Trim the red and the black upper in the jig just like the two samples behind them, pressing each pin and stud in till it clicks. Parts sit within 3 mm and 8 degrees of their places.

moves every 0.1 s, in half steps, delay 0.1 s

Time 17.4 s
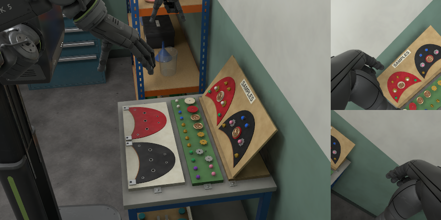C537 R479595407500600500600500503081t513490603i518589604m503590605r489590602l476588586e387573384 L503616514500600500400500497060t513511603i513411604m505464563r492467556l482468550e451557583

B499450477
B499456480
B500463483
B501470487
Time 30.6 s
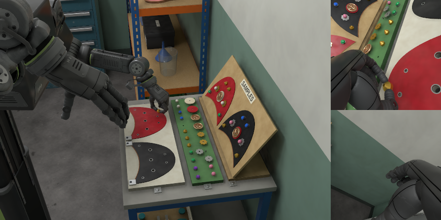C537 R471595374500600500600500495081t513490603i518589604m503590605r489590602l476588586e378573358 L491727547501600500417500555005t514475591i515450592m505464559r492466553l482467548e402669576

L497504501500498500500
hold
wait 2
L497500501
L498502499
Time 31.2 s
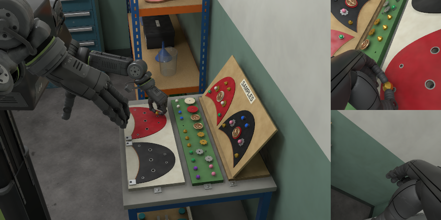C537 R471595374500600500600500495081t513490603i518589604m503590605r489590602l476588586e378573358 L491728547500600500416500554005t514475591i515451592m505464559r492466553l482467547e401669576

L498506499
L500508500
L499510502
L499510502
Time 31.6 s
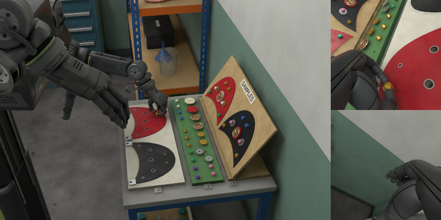C537 R471595374500600500600500495081t513490603i518589604m503590605r489590602l476588586e378573358 L491729547500600500416500554005t514475591i515451592m505464559r492466553l482467547e402670575

hold
hold
L498500499
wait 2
Lt500499500i500501500
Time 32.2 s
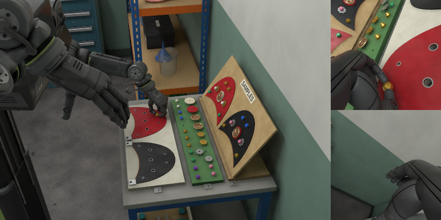C537 R471595374500600500600500495081t513490603i518589604m503590605r489590602l476588586e378573358 L491730547500600500416500554005t514475591i515451592m505464559r492466553l482467547e402670575

L497498501t499500500i500501500
Lt500501500i500499500
L499496502t500502500i500498500
Lt500503500i500497500
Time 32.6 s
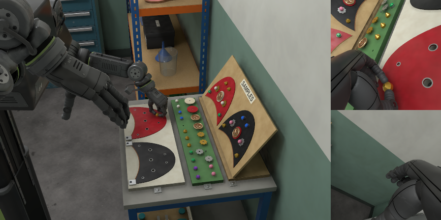C537 R471595374500600500600500495081t513490603i518589604m503590605r489590602l476588586e378573358 L491730547500600500416500554006t514476591i515450592m505464559r492466553l482467547e401670575

L500496500t500503500i500497500
L498488499t500508501i499490500m500500501r500500501l500500501
L498478499t500505500m500500502r500500502
L505464494500502500500t500502499i499494499m500500503l500500501
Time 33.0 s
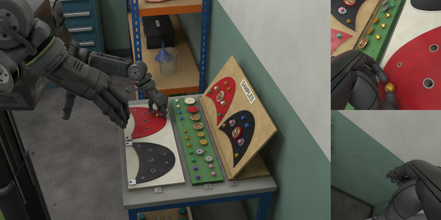C537 R471595374500600500600500495081t513490603i518589604m503590605r489590602l476588586e378573358 L491728547500600500416500554018t514483591i514441592m505464560r492466553l482467548e401669576

L517456484500504500500r500500502l500500501
L541458462500506500500l500500501
L565468440l500500501
L585482421500506500500
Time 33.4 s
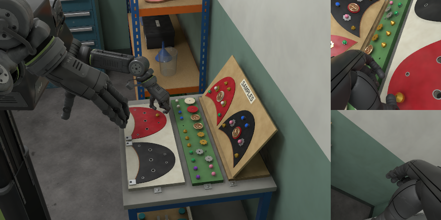C537 R471595374500600500600500495081t513490603i518589604m503590605r489590602l476588586e378573358 L495722543500600500417500556018t514482590i514439591m505464562r492466555l482467549e408670575

L594492412500506500500
L591506413500506500500
L583516421500506500500
L560530440498506499500
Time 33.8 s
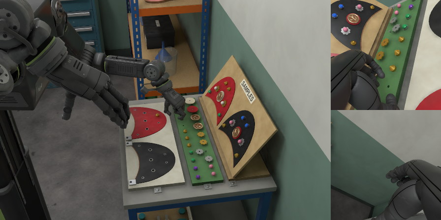C537 R471595374500600500600500495081t513490603i518589604m503590605r489590602l476588586e378573358 L511722528500600500419500559018t514482590i514439591m505464562r492466555l482467550e425675564

L536538462499506497500
L515530483
L504516495
hold
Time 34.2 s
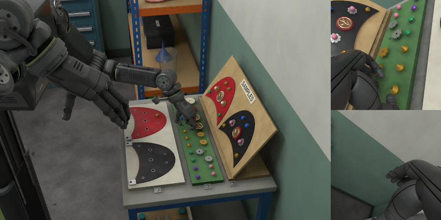C537 R471595374500600500600500495081t513490603i518589604m503590605r489590602l476588586e378573358 L518727522500600500421500561018t514482590i514439591m505464562r492466555l482467550e430676558

L499502502500500500500
hold
hold
L497510501t500495500i500505500
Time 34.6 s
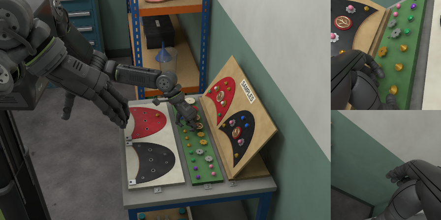C537 R471595374500600500600500495081t513490603i518589604m503590605r489590602l476588586e378573358 L518728522500600500421500561018t514482590i514439591m505464562r492466555l482467550e430676558

L496520503
L496524503i500505500
L497522501i500505500
L499514502t500499500i500505500
